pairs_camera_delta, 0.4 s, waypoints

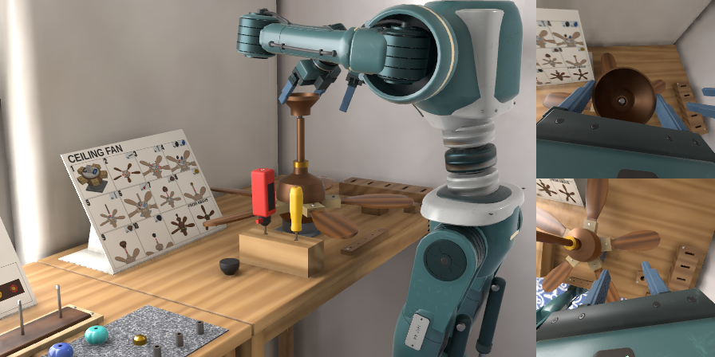R 215 -205 1950, -33 90 28, 16 -24 96, 56. L 84 -213 1802, -40 56 72, 81 -15 56, 99. Base. Camera 1358, -1 -97 -23

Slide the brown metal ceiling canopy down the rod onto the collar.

R: position x=+0 y=+0 z=+0 | L: position x=+1 y=+56 z=+13 grip=-10
